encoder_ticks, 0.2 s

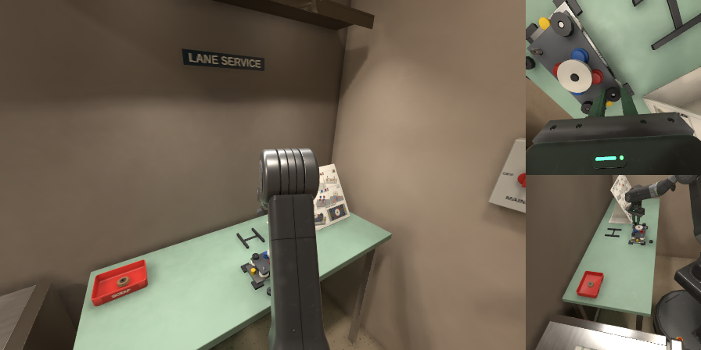R joints -22 39 74 0 67 -88, 587 145 61, 0 0 -100, 94 34 0, 26. Torso joints 344. Base. Camera -79 27 606, 90 27 -35, 29 -96 0
1795,2486,2895,2046,2810,1051,26,344,0,0,2048

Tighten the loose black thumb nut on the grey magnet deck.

1795,2486,2897,2048,2806,1383,0,344,0,0,2048
